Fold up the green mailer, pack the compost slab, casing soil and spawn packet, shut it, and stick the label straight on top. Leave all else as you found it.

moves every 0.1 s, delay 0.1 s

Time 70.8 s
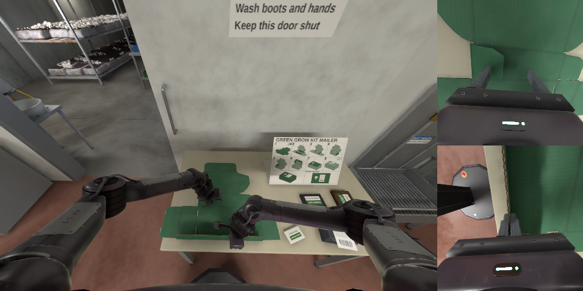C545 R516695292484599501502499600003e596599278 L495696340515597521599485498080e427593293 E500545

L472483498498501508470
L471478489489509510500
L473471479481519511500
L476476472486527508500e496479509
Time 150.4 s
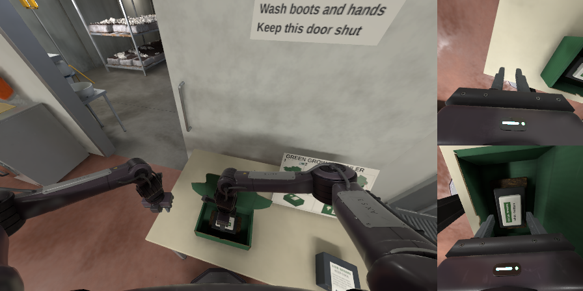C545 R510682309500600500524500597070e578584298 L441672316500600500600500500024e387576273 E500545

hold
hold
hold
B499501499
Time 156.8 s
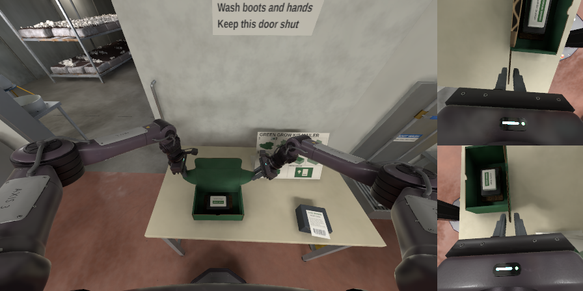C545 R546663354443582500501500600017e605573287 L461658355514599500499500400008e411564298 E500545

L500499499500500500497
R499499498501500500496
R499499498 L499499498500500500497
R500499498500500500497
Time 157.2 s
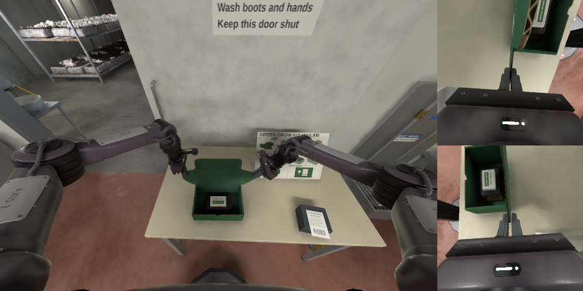C545 R546664354442582501501500600006e606573287 L461658355514599500499500400003e411563298 E500545

hold
L499499499500500500504
hold
Re495507502
R499499499e494514500
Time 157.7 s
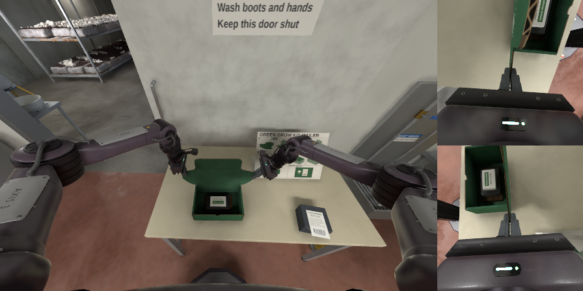C545 R546664354442582500501500600002e605573287 L461658355514599500499500400002e411563298 E500545

Re493517499
Re492517499
Re491516499 L500499498
Re490516499
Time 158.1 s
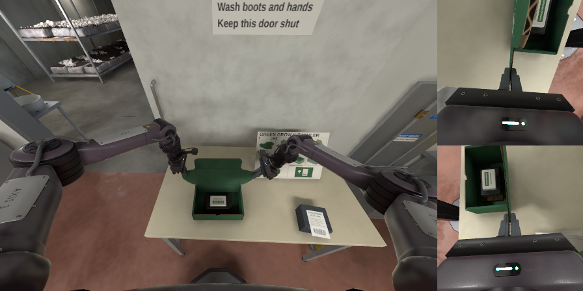C545 R546663354443582500501500600002e604579285 L461658355514599500499500400002e411563298 E500545

Re489517499
Re489516499
Re488515500
Re487515500
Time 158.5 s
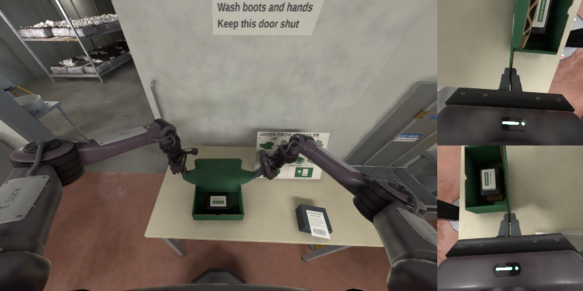C545 R546663354443582500501500600002e602587284 L461658355514599500499500400002e411563298 E500545

Re487514500
R499499498e486514500
Re485513500
R499499495500506500500 L500499496500494500500
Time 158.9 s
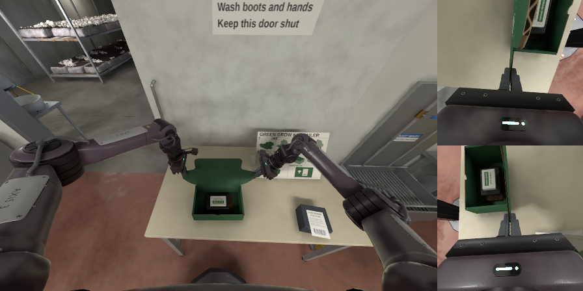C545 R546663354443582500501500600002e597593282 L461658355514599500499500400002e411563298 E500545

R499499491500515500500e516511476 L500499492500485500500
R497500486500524500500e526513462 L502499487500476500500
R495500482500531500500 L503500484500470500500
R492500480500534500500 L506500483500466500500e493506494
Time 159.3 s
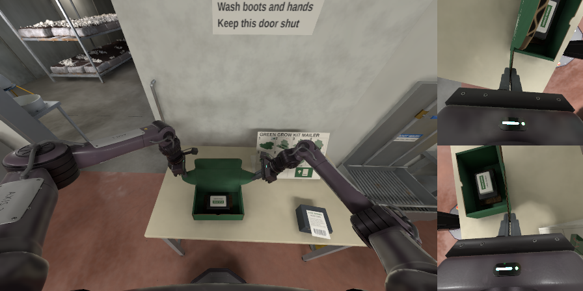C545 R546663351444582512522500598002e603599271 L461658352513599503520500402002e408565295 E500545

R490500482500536500500 L508500484499464500500
R487500484500536501500 L510499486499463500500
R485500486500536501500 L512500488500463500500
R483500489500536501500 L513500489500464500500
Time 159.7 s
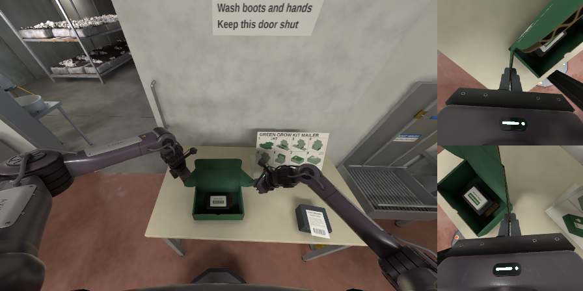C545 R542663344459582540569499573002e609606251 L464658346510599510568501426002e404568293 E500545

R481500490500536501500 L515500490499464499500
R481500492501534501500 L515500492501466499500e512507506
R482501493503531501500 L514501493503469499500e512506506
R484502493505525501500 L512502492505475499500
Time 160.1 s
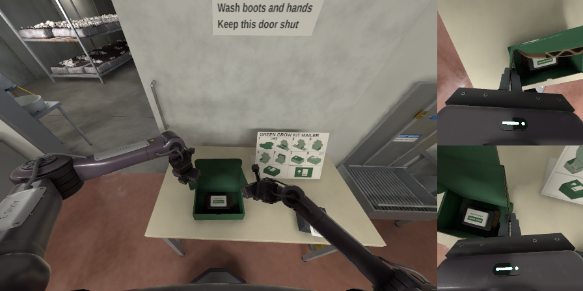C545 R536663340485582556597499526002e603613243 L470658343503599514596501472002e408572294 E500545

R487503492508518502500 L510503491508481498500
R490505492510513502500 L507505490510486498500
R493507491512509501500e499486534 L505507489512491498500
R495509490514504501500e492491530 L502509487514496499500
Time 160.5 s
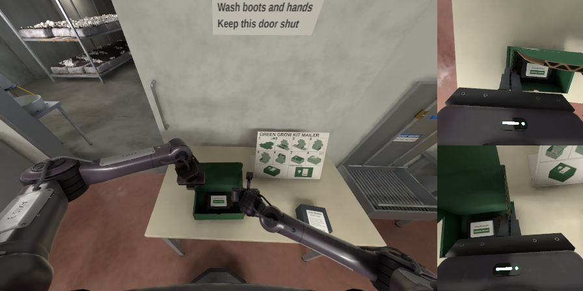C545 R531665337503575566600501495002e604609254 L474659339499597525600500503002e409575294 E500545

R497510489516501500500 L501511486516498499500
R498511490517500499500 L500512486516500499500
R499512491517499499500e480515500 L500513487516501500500
R500512492517498498500e481518491 L500514487516502500500e491498494
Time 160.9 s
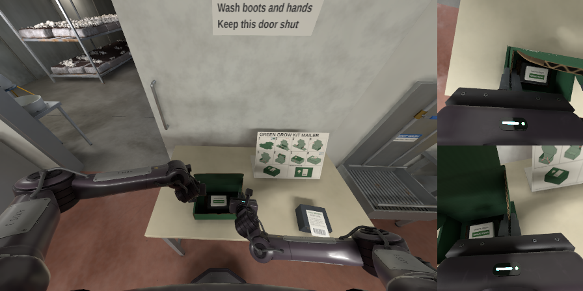C545 R530669334506560580599503490002e599608264 L475663335498589545600498508002e404580289 E500545

R501512492517497498500e483518485 L501515487516503500500e499488505
R502511494516496497500e485516483 L500515489515504502500
R502509495513496496500e488513485 L497512492512505503500e520482521
R501505497507497497500 L497506497e511490511
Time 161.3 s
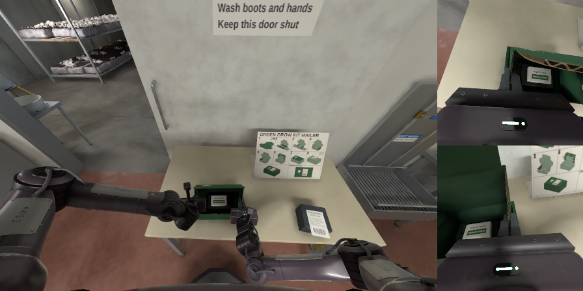C545 R531675331504538592600504494002e593615258 L475669331499575566600497505002e405575291 E500545

R500501499 Le502499501
L499501499
hold
R499499499 L499501499500501500514
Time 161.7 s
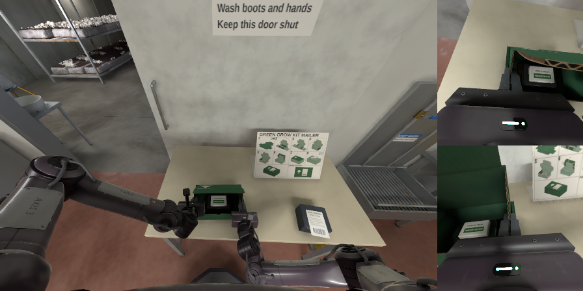C545 R531677330502530595600501498002e591617256 L474671329500569572600499501002e407573295 E500545

hold
L500501499499500500500
hold
hold
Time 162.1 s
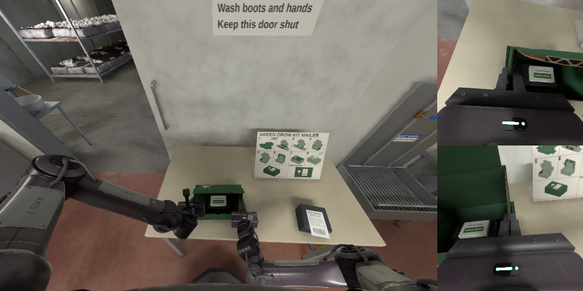C545 R531677330502530595600501498002e591617256 L474672329500569572600500501016e408573295 E500545

hold
L499493493
L498478477
L490468471498503502500
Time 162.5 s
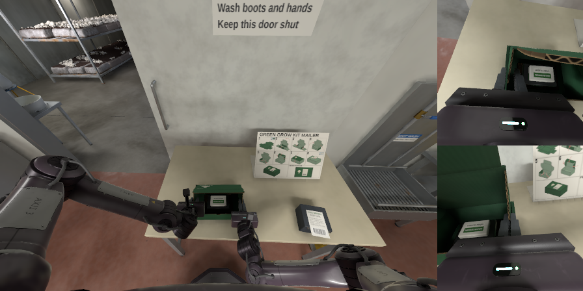C545 R531677330502531595600501498002e591617256 L474671328500570572600500501016e407572294 E500545

L471471482494510506500
L462477495490515510500e450475459
L470480505487518512500e457491457
L478481510486519512500e478492473
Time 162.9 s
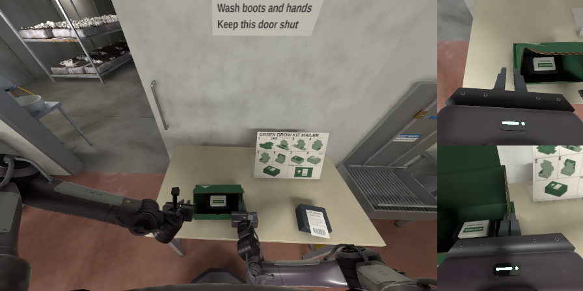C545 R531677330502530595600501498002e591617256 L464659321503576565599507487016e391562284 E500545

L488476517485521514540e497487499
L498468526484524517540e516476523
L511466528484526518540e531473537
L526470524487528516540e540475541
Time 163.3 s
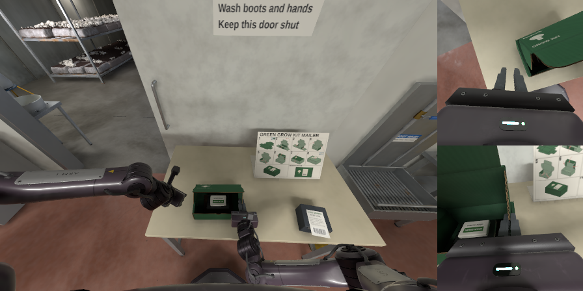C545 R531677330502531595600501498002e592617257 L459648328504589546586520453016e389556281 E500545

L541478517490530514540
L552485512494532513528
L560490508496534511500
L561494506496534511500
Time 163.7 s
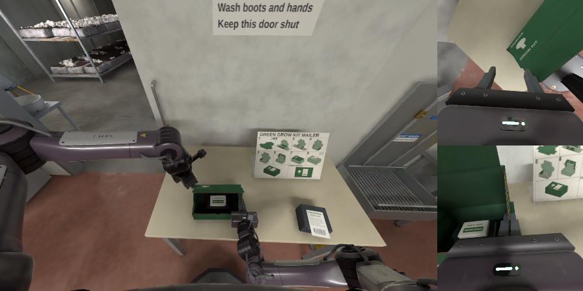C545 R531677330501530595600501498002e591617256 L475638337500595530550526418069e408547297 E500545

L560499501497529509500e564495522
L559507493499523507500e560499515
L544513483500515504500e545507509
L520516475500506501500e521510504
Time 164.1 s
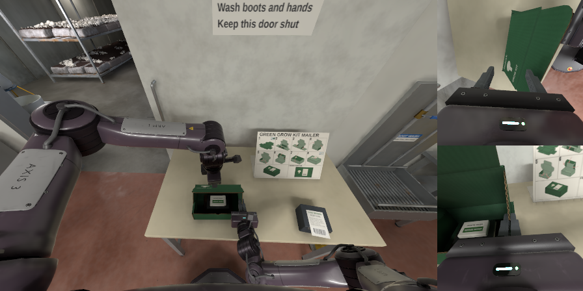C545 R531677330501530595600501498002e591617256 L501638337499597526506526404070e434545306 E500545

L503520474
L498528478
L497532487
L498533496
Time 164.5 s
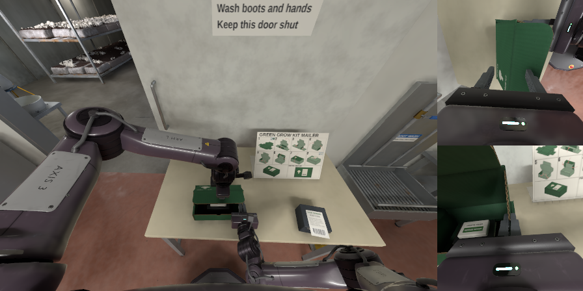C545 R531678329501529596600501498002e590617256 L506648328499597526500526403069e440551308 E500545

L499531504
L498527510
L497521512500500500493
L497516510501500500500
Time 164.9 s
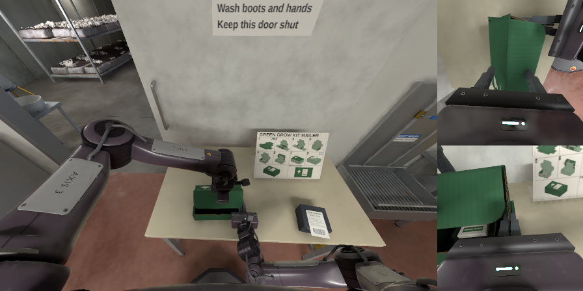C545 R531678330501530595600501498002e590617256 L506660330499597525500525403070e441558308 E500545

L497512508e504504500
L497509506
L497505504
L498502502501499500493
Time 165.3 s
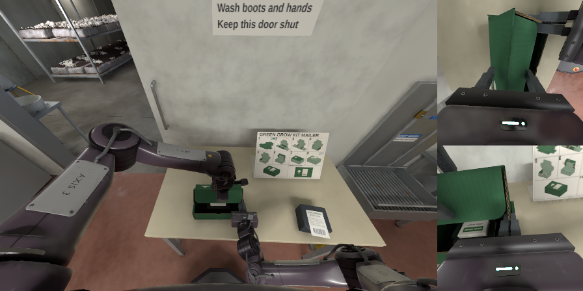C545 R531677330502531595600501498002e591617256 L506665333499597525500525403068e443560308 E500545

hold
L498500501501499499493
hold
L498500499501500500493
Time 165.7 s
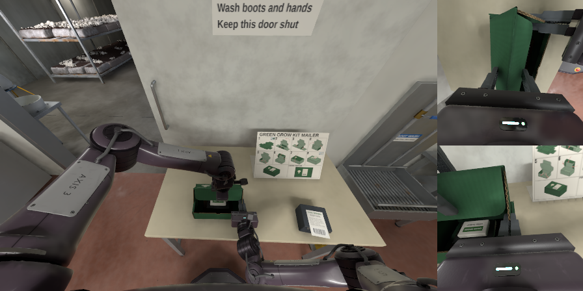C545 R531677330502530595600501498002e591617256 L506665334499597526500526403050e443560307 E500545

hold
L499501497500499500497
hold
R499498500501500500500
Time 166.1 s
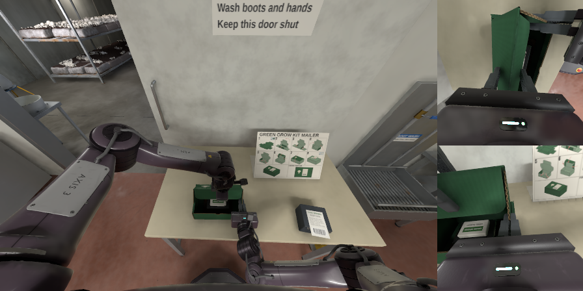C545 R531677330502530595600501498002e591617256 L506665335499596527500527404043e443560307 E500545

R499498500501500500514
hold
hold
hold
hold
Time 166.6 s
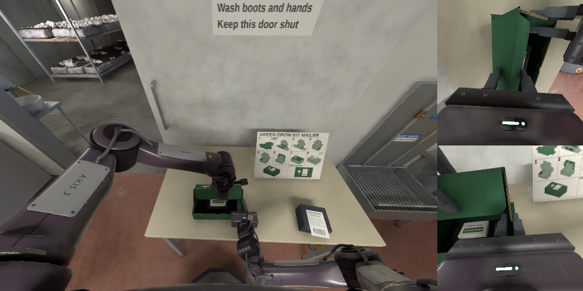C545 R531677330502530595600501498016e590617256 L506665335499596528500528404043e443560307 E500545

R499499499 L499499499500500500500
hold
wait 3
R501494479e506503483 L498500497
R506489461e513504466 L497500496499499499500
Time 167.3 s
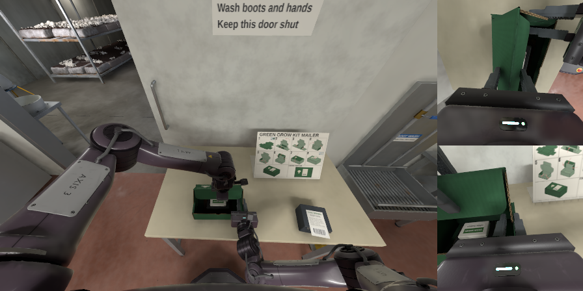C545 R530677330502529596600501498016e590617256 L506665335499596528500528404043e444560307 E500545

R519489469e521497466
R531491487e527489474 L498500497499500499500
R536492496e529484478
R536493498e527483479 L499501500501500500500
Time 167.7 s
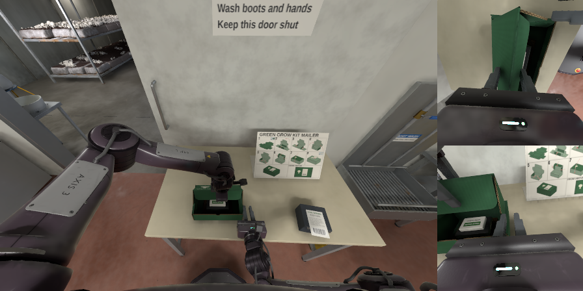C545 R538673319502530596600501498016e599616243 L506665334500596527501527404043e442560308 E500545

R530494498e522485482 L498505498506501500500
R523495498e516488487 L496509496511501500500
R512497499e508493493 L496511494512501500500
L496511494512500500500
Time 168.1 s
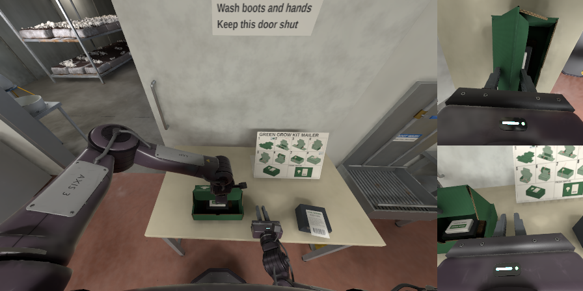C545 R552670319502530596600501498016e608609235 L505667333501594535500535406042e442561308 E500545

L496511494512500500500
L497511494511500500500
R499499499 L498511495511500500500
L498512495511500501500
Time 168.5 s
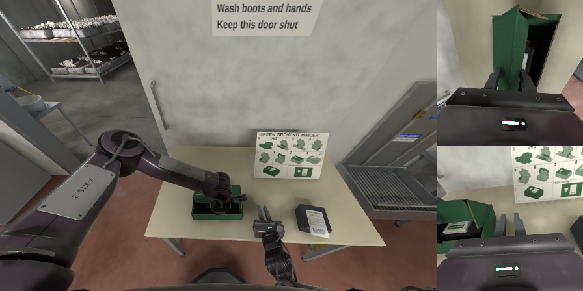C545 R552670319502529596600501498016e609609235 L505671331501586551500551414043e444565307 E500545

L498512495511500501500
L498512496512500500500
L498513497512500500500
L498512496510500500503e514516494
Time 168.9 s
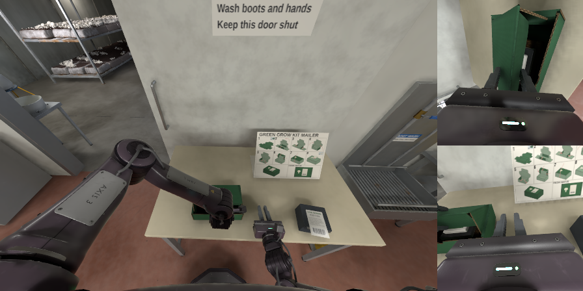C545 R553670319502529596600501498016e609609235 L505676329501576565499565424043e449572306 E500545

L498508495498500500500e505501499
L498504494483500500511e492486504
L498501493476500500500e485482505
L499500493474500500511e484485504
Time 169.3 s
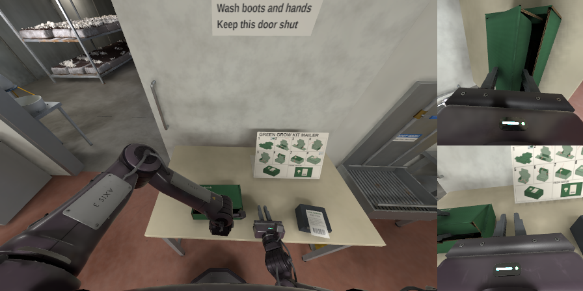C545 R552670319502529596600501498016e609609235 L504679327501578563499563422055e450573306 E500545

L499500490473500500500e486490502
L499499489473500500500e490494501
L499501490474500500500
L499503493476500500500
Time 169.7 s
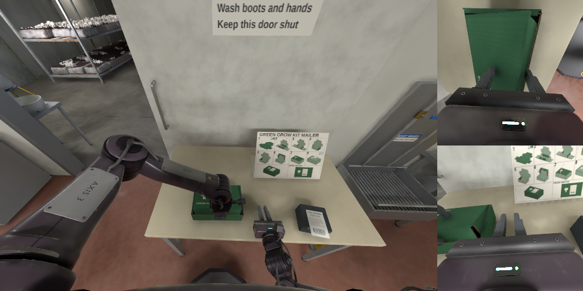C545 R553670319502529596600501498016e609609234 L504679323500596529499529404066e444568307 E500545

L499506494482500500500
L499508496488500500500
L500510497494500500503
L500510498498500500500
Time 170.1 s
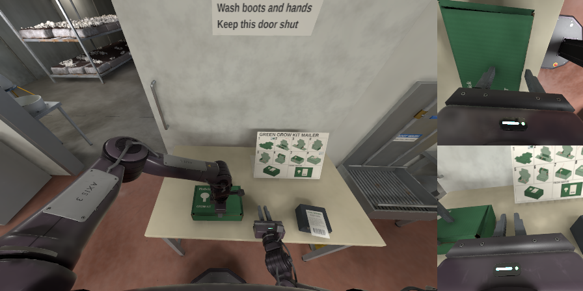C545 R553670318502529596600501498016e609609234 L504681322500600502499502400066e445570306 E500545

L499507498
L499504498
hold
hold
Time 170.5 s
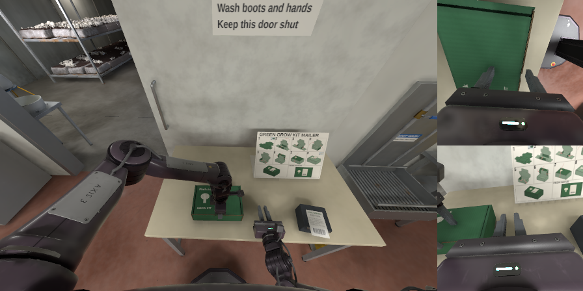C545 R553670318502529596600501498016e609609234 L504684321500600500499500400069e446572306 E500545

hold
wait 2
R511502493500499492508 L498488500
R524506486500497482500e508492491 L494477502500500500460
R535509479500496475500e509490481 L479477510501497500460
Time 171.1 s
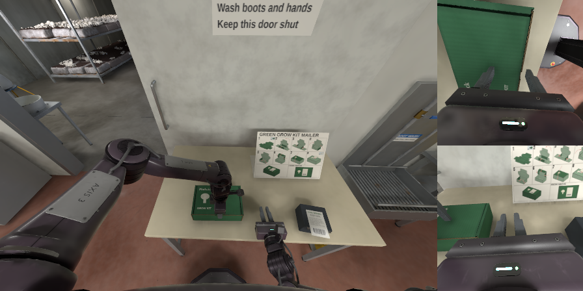C545 R556671317503529596600493499016e610608234 L504681322500600500499500400069e445571306 E500545

R542510474500496470500e508490475 L463484517503495500460
R544510472500496467500e507490476 L455488522504494499460
R544510474500496467500e505491477 L453489523504494499460
R545511475499496468500e502492476 L452490524504494500465
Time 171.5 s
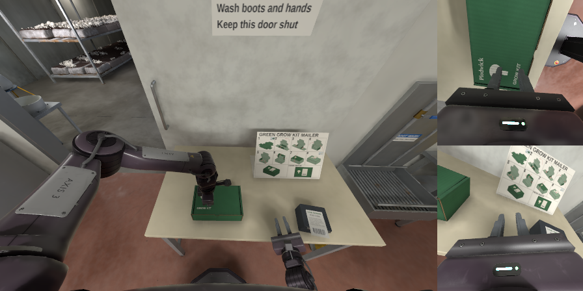C545 R574676306510527596586449506024e613604224 L488674330501600505507505400029e432564306 E500545

R546511474499496468500e499494475 L455490523504494500500
R546511473500496467500e495497475 L461492519503495500500
R545511473500496467500e492500476 L470494514502496500500
R545511474500496468500e489502477 L483496508
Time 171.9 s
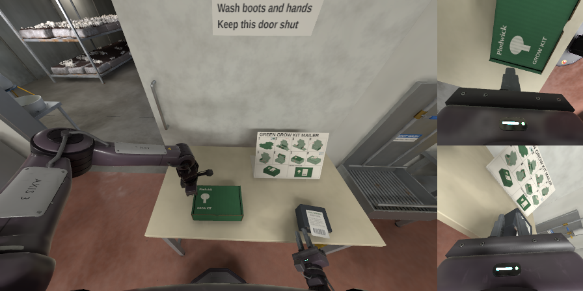C545 R595681295515521596551414511024e614601213 L471671339500600509515509402000e418559303 E500545

R544511475500496469500e486505480
R537510478499497473500e484507483
R528507483499498479500e486507487
R515504490500499489500e491505494
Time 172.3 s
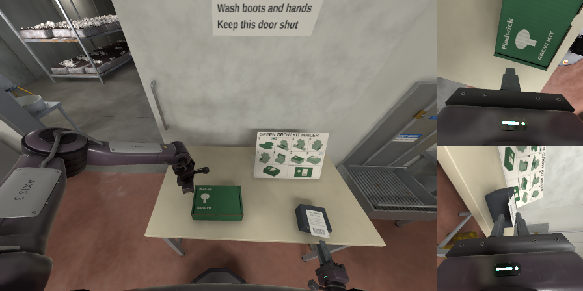C545 R613686285517515597509401514024e608602205 L468670341500600510516510402000e416558302 E500545

hold
R499499500500500500500
R498499500500500500500
R499499501
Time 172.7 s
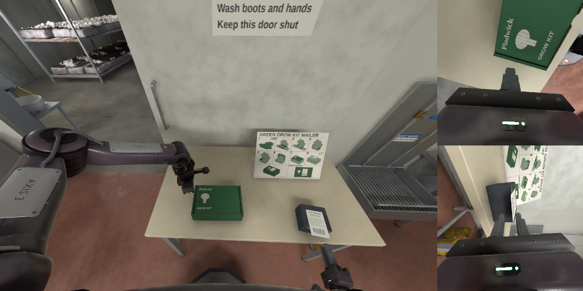C545 R615686284517514597503401514024e606604203 L468670341500600510516510402000e416558302 E500545

R501499512
R503499524500501500500
R504499526
R502499520500501500500
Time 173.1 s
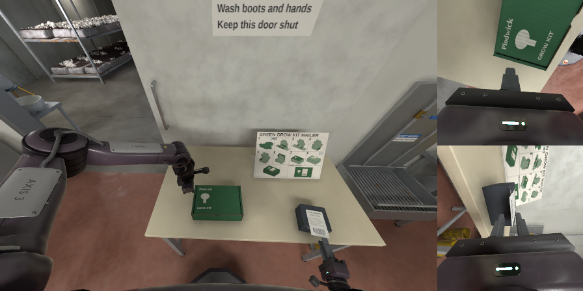C545 R616686291518514597503401514024e606604205 L468670341500600510516510402000e416558302 E500545

R501499510
hold
hold
R499499498500500500496
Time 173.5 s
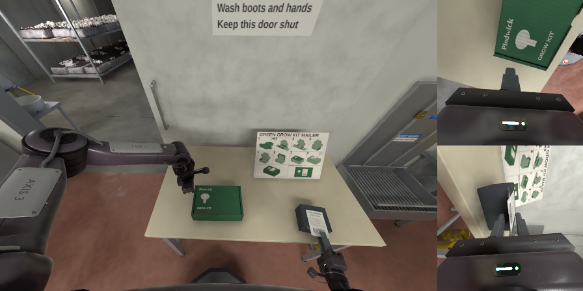C545 R617686295519514597503401514024e607605207 L468670341500600510516510402000e416558302 E500545

hold
hold
R499499500500500500496
hold
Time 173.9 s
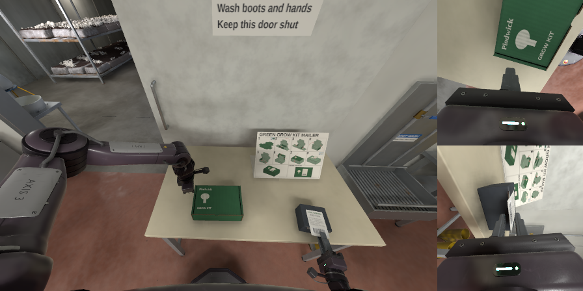C545 R617686295519514597503401514016e607605207 L468670341500600510516510402000e416558302 E500545

R499499499500500500496
hold
R499499499501500500497
R499499499
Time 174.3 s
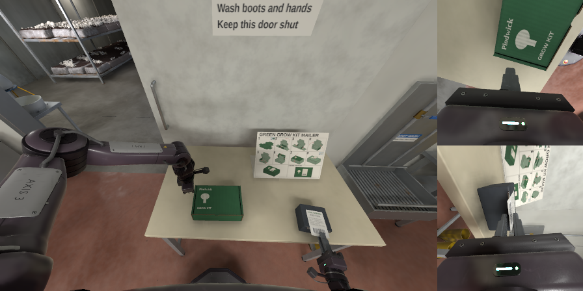C545 R617686295519514597503401514009e607605207 L468670341500600510516510402000e416558302 E500545

R499499499500500500497
hold
R499500499500500500497
hold
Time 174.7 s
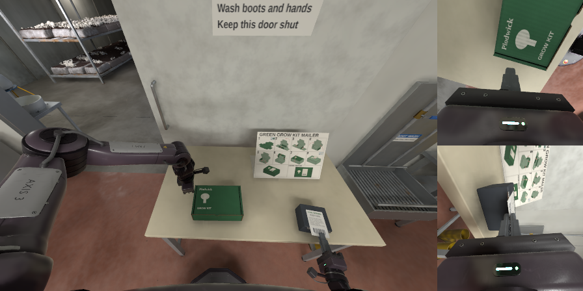C545 R617686295519513597503401513001e607605207 L468670341500600510516510402000e416558302 E500545

hold
R499502498
R499496497
R499489495498500500500
